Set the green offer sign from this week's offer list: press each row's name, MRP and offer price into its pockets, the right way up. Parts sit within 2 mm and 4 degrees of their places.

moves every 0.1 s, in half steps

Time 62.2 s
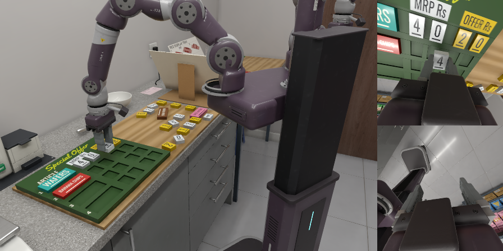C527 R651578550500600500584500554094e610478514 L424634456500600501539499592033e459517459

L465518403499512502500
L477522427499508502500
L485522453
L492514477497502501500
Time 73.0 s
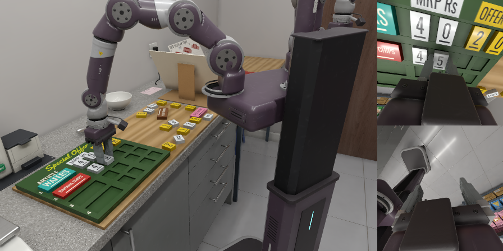C527 R651578550500600500584500554094e610479513 L425643453500600500543500590033e456524455

L502512501
L502508501
hold
hold
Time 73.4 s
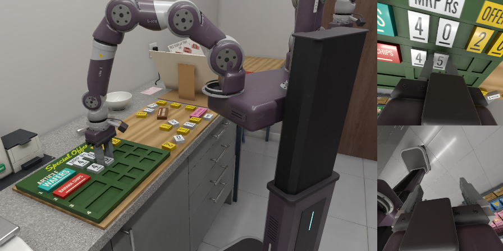C527 R651578550500600500584500554094e610479513 L425645453500600500543500590033e455526456

hold
L502504501500500500514
L502504501500500500507
L500496500
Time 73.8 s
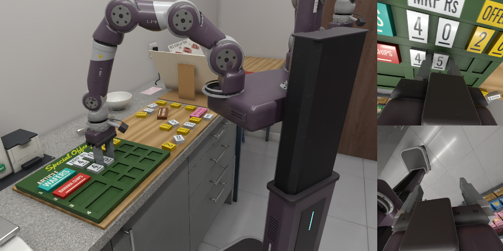C527 R651578550500600500584500554094e610479513 L425645453500600500543500590040e455526456

L500472500
L503450502
L512448516
L524460534
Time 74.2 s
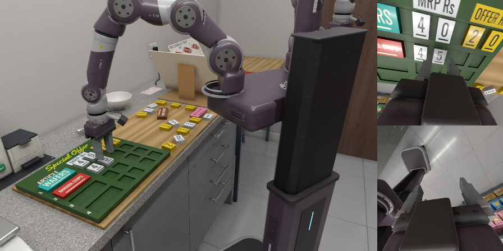C527 R651578550500600500584500554094e610479513 L426638454500600500543500590040e458519457

L540476564
L552486587
L563492604
L570494613
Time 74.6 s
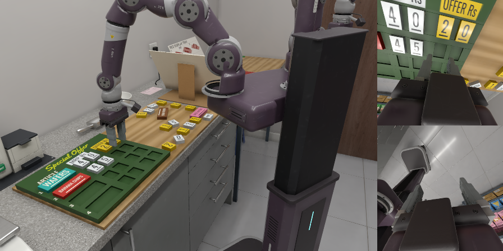C527 R651578550500600500584500554094e610479513 L435634471500600499543501590040e463514468

L572496616
L573498615
L572498614
L572498614
